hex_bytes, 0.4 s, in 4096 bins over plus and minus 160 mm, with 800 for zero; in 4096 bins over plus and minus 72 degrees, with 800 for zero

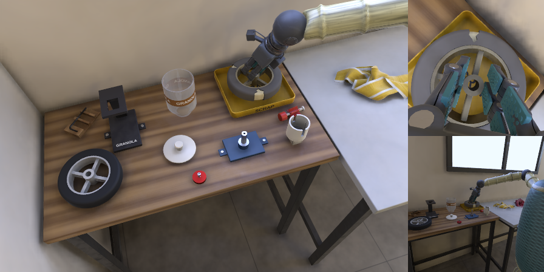R 120 722 751, -31 90 31, 73 1 69, 31. Camera 1612, -5 82 56, 100 6 0

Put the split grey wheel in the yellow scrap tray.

7777F890F800800800FFF
